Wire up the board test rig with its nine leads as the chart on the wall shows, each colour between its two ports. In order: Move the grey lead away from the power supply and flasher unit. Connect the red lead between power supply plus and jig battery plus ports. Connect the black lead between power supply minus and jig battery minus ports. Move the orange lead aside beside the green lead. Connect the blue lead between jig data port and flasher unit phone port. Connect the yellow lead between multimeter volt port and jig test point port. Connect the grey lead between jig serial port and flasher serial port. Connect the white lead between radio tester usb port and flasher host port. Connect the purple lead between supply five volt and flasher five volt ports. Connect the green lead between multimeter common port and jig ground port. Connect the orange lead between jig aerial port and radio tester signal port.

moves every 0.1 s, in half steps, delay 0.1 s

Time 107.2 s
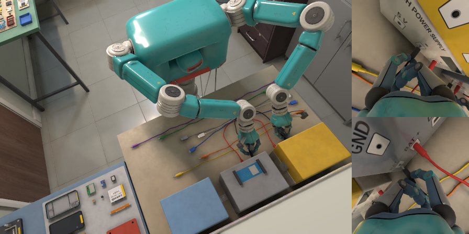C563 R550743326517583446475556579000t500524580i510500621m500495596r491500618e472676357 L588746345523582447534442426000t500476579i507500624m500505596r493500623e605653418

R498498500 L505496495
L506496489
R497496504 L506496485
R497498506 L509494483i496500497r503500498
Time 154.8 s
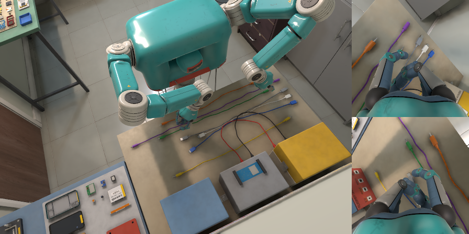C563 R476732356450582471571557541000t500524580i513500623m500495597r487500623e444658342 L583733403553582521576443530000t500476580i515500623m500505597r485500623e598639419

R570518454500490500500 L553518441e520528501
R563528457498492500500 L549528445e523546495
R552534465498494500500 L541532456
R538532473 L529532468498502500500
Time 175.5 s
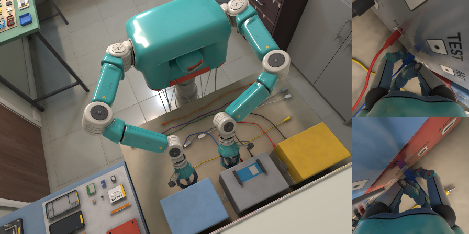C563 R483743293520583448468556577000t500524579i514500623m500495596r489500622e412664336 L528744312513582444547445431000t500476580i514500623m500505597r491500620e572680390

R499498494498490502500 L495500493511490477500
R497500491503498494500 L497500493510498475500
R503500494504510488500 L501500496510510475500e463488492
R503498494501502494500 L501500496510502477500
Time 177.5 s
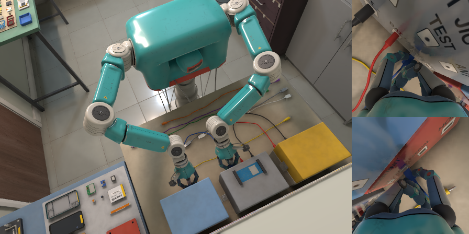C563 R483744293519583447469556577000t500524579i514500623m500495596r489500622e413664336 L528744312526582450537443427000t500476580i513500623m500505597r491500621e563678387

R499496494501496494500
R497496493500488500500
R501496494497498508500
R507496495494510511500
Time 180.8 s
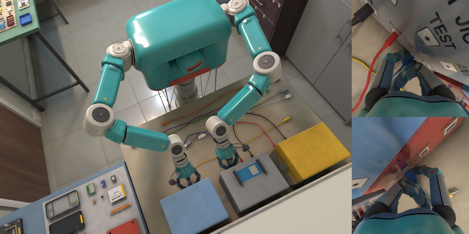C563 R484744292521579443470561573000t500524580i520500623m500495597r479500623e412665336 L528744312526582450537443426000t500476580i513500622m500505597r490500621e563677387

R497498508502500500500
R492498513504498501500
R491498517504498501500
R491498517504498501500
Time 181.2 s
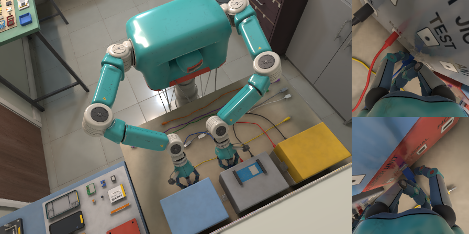C563 R483744294522580444469560574000t500524580i520500623m500495597r480500623e411665336 L528744312526582450537443426000t500476579i513500622m500505597r490500621e563677387

R494498515504498501500
R495500509
R495498503502500500500
R498498502
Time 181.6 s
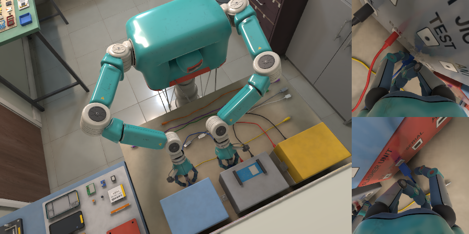C563 R482745297522582447468558575000t500524579i520500623m500495596r480500623e409664336 L528744312526582450537443426000t500476580i513500622m500505597r490500621e563677387

hold
hold
Ri493500501r507500501
hold
Ri493500500r507500500
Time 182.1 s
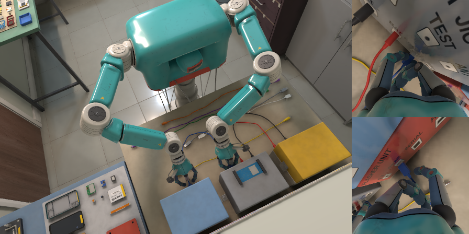C563 R481745297522582447468557575000t500524580i519500624m500495597r481500624e409664336 L528744312526582450537443426000t500476579i513500622m500505597r490500621e563677387

Ri491500499r508500499
Ri492500499r508500499
Ri494500499
hold
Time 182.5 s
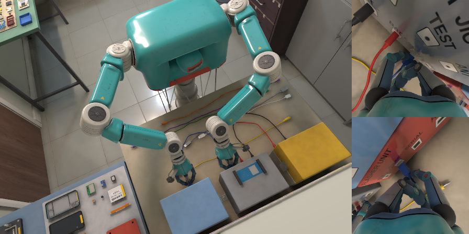C563 R481745297522582447468557575000t500524579i509500624m500495596r490500624e409664336 L528744312526582450537443426000t500476580i513500622m500505597r490500621e563677387

Ri497500499r504500499
Ri496500498r506500498
Ri494500498r507500497
Ri493500497r508500496
Ri492500496r509500495
Ri491500494
R500494500
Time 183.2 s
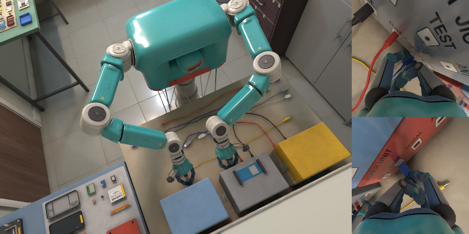C563 R481745297522582447468557575000t500524580i508500624m500495597r492500624e409664336 L528744312526582450537443426000t500476579i513500622m500505597r490500621e563677387

R502492498
R503494492
R506496487
R504494484i498500500r500500499e510496500
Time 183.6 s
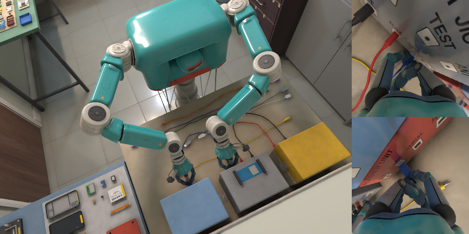C563 R482744297522582447468557576000t500524579i508500623m500495596r493500624e409664336 L528744312526582450537443426000t500476580i513500622m500505597r490500621e563677387

R507492483i497500500e510496500
R509492483i496500500r501500499e508500499
R508498487i495500499r503500499e508502499
R508498487i494500499r505500499
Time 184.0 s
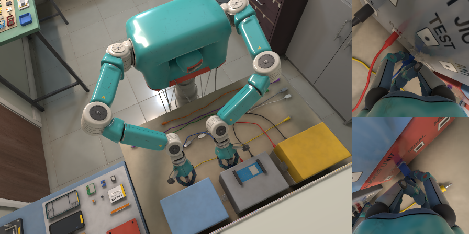C563 R482744295521582448468557576000t500524580i508500624m500495597r492500623e410663336 L528744312526582450537443427000t500476580i512500622m500505597r490500621e563677387

R506498485r506500498
R505496483 L500500498
hold
Ri500500499r502500499
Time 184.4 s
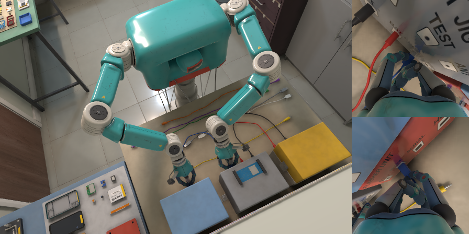C563 R482744295521583448468556576000t500524580i507500624m500495597r491500624e410663336 L528743312526582450537443427000t500476580i512500622m500505597r490500621e563678387

R508494485i503500499r504500498
Ri505500500r506500497
Ri504500499r507500497
Ri501500499
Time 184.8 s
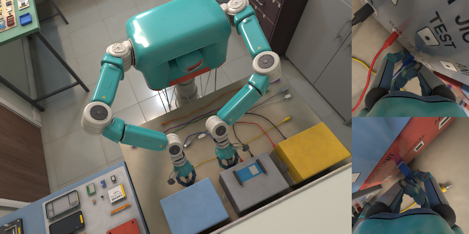C563 R482744295521583448468556576000t500524580i509500623m500495597r493500623e411664336 L528744312526582450537443427000t500476580i512500622m500505597r490500621e563678387

Ri497500500
hold
R502494488
R501496494
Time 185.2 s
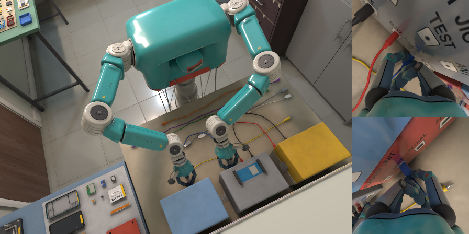C563 R483744295522583448468556576000t500524580i510500623m500495597r494500623e411663336 L528744312526582450537443427000t500476579i512500622m500505597r490500621e563678387

R500496498
R500498502i496500499r499500500
Ri494500499
Ri491500498
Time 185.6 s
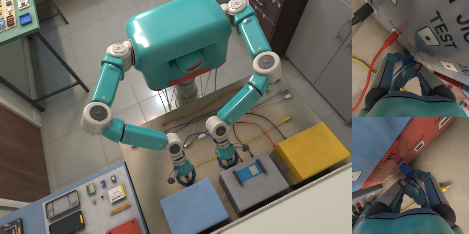C563 R482744296522582447468557576000t500524579i510500624m500495596r493500623e410663336 L528744312526582450537443426000t500476580i512500622m500505597r490500621e563678387

Ri490500496
Ri489500495r502500499
Ri496500497r497500499
Ri500500498r494500500
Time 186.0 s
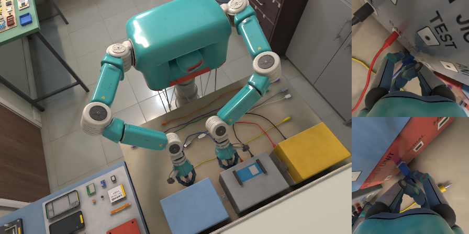C563 R482744295521582447468557576000t500524580i507500624m500495597r491500624e410663336 L528744312526582450537443426000t500476580i512500622m500505597r490500621e563678387

Ri505500500r493500500
R502498502i508500500
Ri510500502r500500501
Ri508500502r502500500
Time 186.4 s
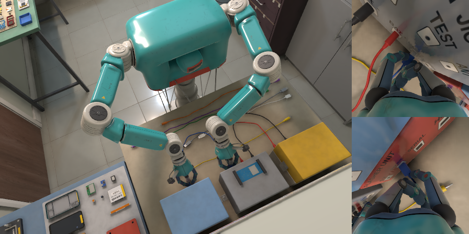C563 R482744296522582447468557575000t500524580i510500624m500495597r485500624e410664336 L528744312526582450537443426000t500476580i512500622m500505597r490500621e563678387

Ri501500501
Ri498500499
hold
hold
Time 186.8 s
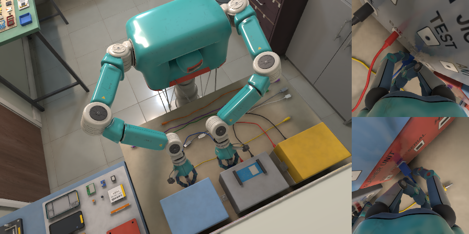C563 R482744296522582447468557575000t500524580i516500625m500495597r487500624e410664336 L528744312526582450537443426000t500476580i512500622m500505597r490500621e563678387

Ri499500499 L497498504
L493500507
L487506508498502500500
L482512509498504500500
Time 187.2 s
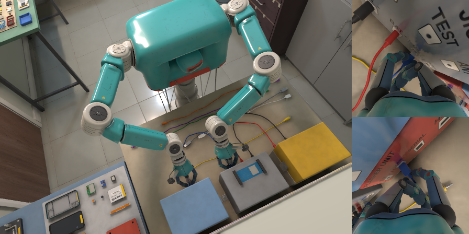C563 R482744295522582447468557575000t500524580i513500623m500495597r487500624e410664336 L527744313526582450537443427000t500476579i512500622m500505597r490500621e563678387

L481516505500506500500
L484516502500508500500
L490514500
L496512501
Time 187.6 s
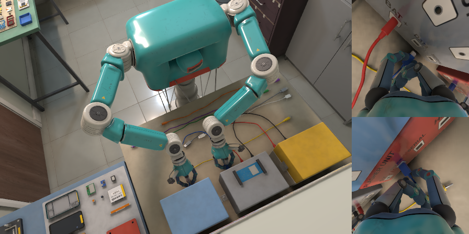C563 R482744296522582447468557575000t500524579i513500623m500495596r487500624e410664336 L524747313524582448534443425000t500476580i512500622m500505597r490500621e561680387

L500508502
L500506502
hold
hold
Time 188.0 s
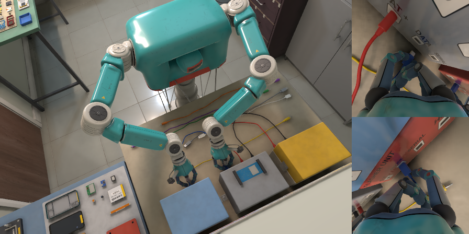C563 R482744296522582447468557575000t500524580i513500623m500495597r487500624e410663336 L523750313524582448533442425000t500476580i512500622m500505597r490500621e561681387

Li504500500r497500499
Li507500500r493500500
Li507500499r493500499
L500500502500502500500i507500499r493500499
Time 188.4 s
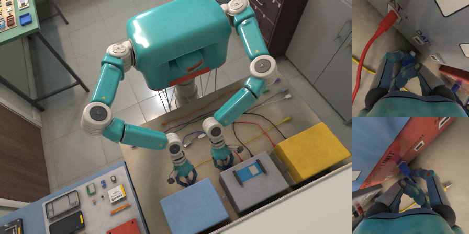C563 R482744295522582447468557575000t500524580i513500623m500495597r487500624e410664336 L523750313524582448533443425000t500476580i515500622m500505597r489500620e561682387

Li502500500r493500499
L500496502i500500501r494500501
Li498500501r497500503
Li498500501r501500502
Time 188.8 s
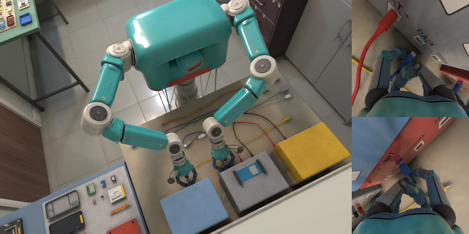C563 R482744296522582447468557575000t500524580i513500623m500495597r487500624e410664336 L523751313523582448533443425000t500476580i520500622m500505597r481500619e561682387

Lr502500502
hold
Lr501500501
hold
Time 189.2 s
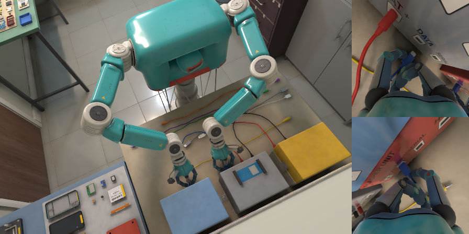C563 R482744295522582447468557575000t500524580i513500623m500495597r487500624e410664336 L523751313523582448533443425000t500476579i518500623m500505597r481500622e561682387

hold
L499496508500504500500
L500496514500508500500
L500496516500510500500
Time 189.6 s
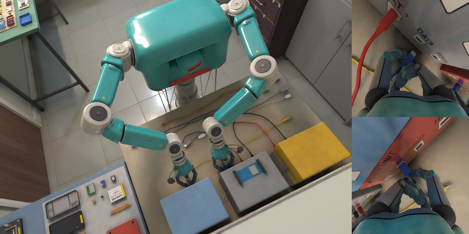C563 R482744295522582447468557575000t500524579i513500623m500495596r487500624e410664336 L523751314523582447532443424000t500476580i518500623m500505597r482500623e561682387

L500496516500512500500
L500496512500510500500e512488502
L499498510500506500500
hold
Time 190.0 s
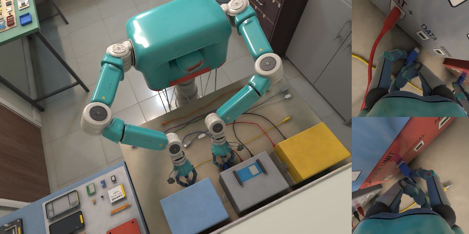C563 R482744295522582447468557575000t500524580i513500623m500495597r487500624e410663336 L523751317518582446526443422000t500476580i518500623m500505597r482500623e565680388

hold
hold
L500496502i497500500r503500500
hold
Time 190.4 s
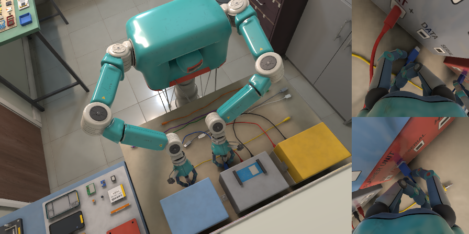C563 R482744295522582447468557575000t500524580i513500623m500495597r487500624e410663336 L523751317518582446525443422000t500476580i518500623m500505597r482500623e566679388

hold
hold
hold
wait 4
L500502502
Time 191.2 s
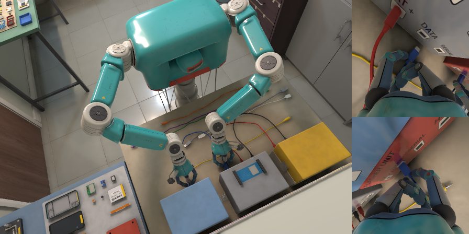C563 R482744295522582447468557575000t500524580i513500623m500495597r487500624e410663336 L523750317518582446525443422000t500476579i515500623m500505597r485500623e566679388

L500506502
L500506502
L500506502r500500501
Li500500501r501500501
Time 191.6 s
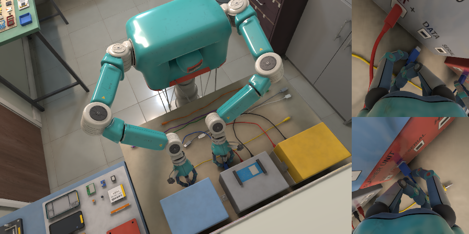C563 R482744296522582447468557575000t500524579i513500623m500495596r487500624e410663336 L523751317518582445525443422000t500476580i515500623m500505597r485500623e565680388

hold
Li499500502r501500502
Lr500500502
Li492500500r508500500
Li484500492r516500492
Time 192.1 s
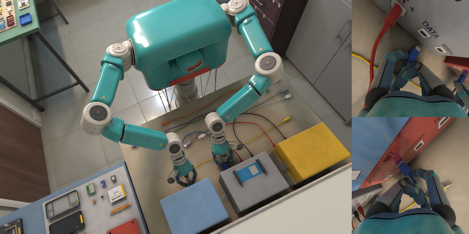C563 R482744296522582447468557575000t500524580i513500623m500495597r487500624e410663336 L523751318518582445525442422000t500476579i515500624m500505597r486500624e565680388

Li485500492
Li487500492r513500492
Li498500498r503500498
Li500499500r501499499
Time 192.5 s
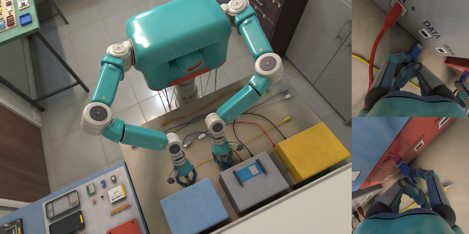C563 R482744296522582447468557575000t500524579i513500623m500495596r487500624e410664336 L523752317518582445525443422000t500476580i508500621m500505597r494500621e565680388

Li500499500r500499500
Li499499500r498499501
Li500499500r497499501
Li500499500r496498502
Li501499501r495498503
Li503499502r495498503
Li504499502r493498504
Li505499502r492498503
L500496502i507499503r490498504
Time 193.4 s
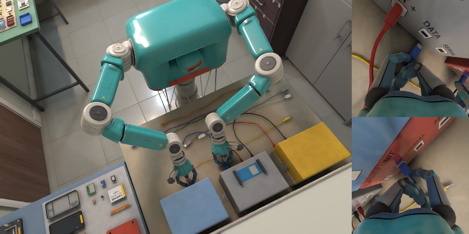C563 R482744296522582447468557575000t500524580i513500623m500495597r487500624e410663336 L523752317518582445525443422000t500476580i509500621m500505597r492500621e565680388

L500486502
L500478502i502500501r495500502
L497474504r501500499
L497480506r503500499
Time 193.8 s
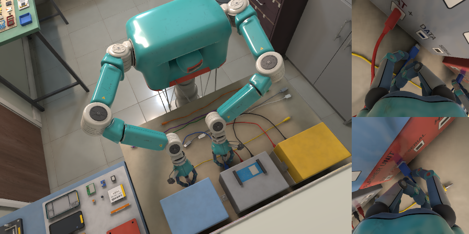C563 R482744295522582447468557576000t500524580i513500623m500495597r487500624e410663336 L523749318518582446525443422000t500476580i514500623m500505597r484500624e566678388

hold
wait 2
Li502500501r498500500
Li502500500
hold
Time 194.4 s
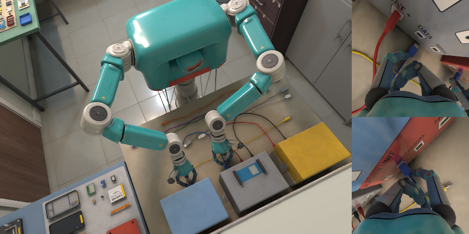C563 R482744295522582447468557575000t500524580i513500623m500495597r487500624e410663336 L523747318518582446525443422000t500476580i513500623m500505597r486500623e566677388

hold
hold
hold
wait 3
L489486531
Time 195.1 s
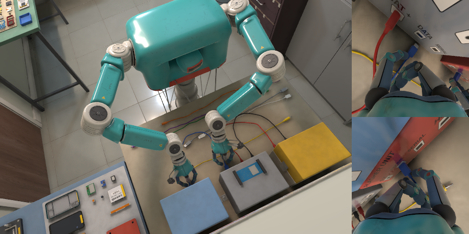C563 R482744295522582447468557575000t500524580i513500623m500495597r487500624e410663336 L523747318518582446525443422000t500476579i515500623m500505597r485500623e566677388

L482478554
L488482541
L496492516
L500498502500500500500
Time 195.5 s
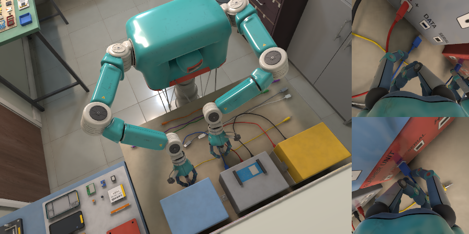C563 R482744296522582447468557575000t500524579i513500623m500495596r487500624e410663336 L520744326518582445525443422000t500476580i515500623m500505597r485500623e568674389

hold
hold
hold
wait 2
L503496494
